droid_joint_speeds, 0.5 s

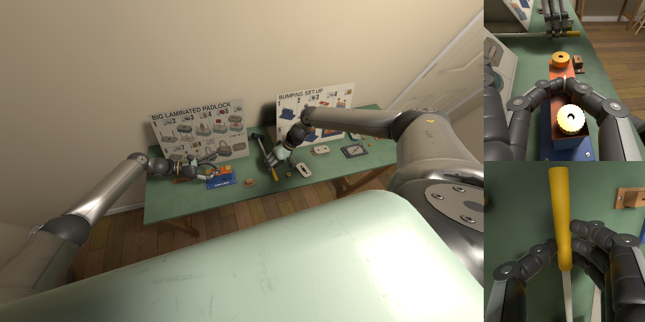R joints 63 57 -93 89 -57 10 26, 462 -279 886, -9 41 -91, -2 91 41, 12, tips 0 -16 145, 23 14 145, 0 14 146, -23 13 147. L joints 40 30 -59 69 -60 33 98, 484 -6 953, -17 -94 -30, -98 19 -3, 0, tips 0 8 144, 23 -87 141, 0 -6 146, -23 -86 142. Torso joints 888. Base. Head -16 58. Camera 121 -21 1600, 50 -15 -85, -28 -96 0

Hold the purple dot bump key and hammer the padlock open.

[0.14, -0.34, -0.09, 0.08, -0.42, -0.59, 0.53, 1.00, 0.000, 0.000, 0.000, 0.000, 0.000, 0.000, 0.000, 0.000, 0.000, 0.000, 0.000, 0.000, 0.00, 0.00, 0.00, 0.00, 0.00, 0.00, 0.00, 1.00, 0.000, 0.000, 0.000, 0.000, 0.000, 0.000, 0.000, 0.000, 0.000, 0.000, 0.000, 0.000, 0.000, 0.000, 0.000, 0.000, 0.00, 0.00]
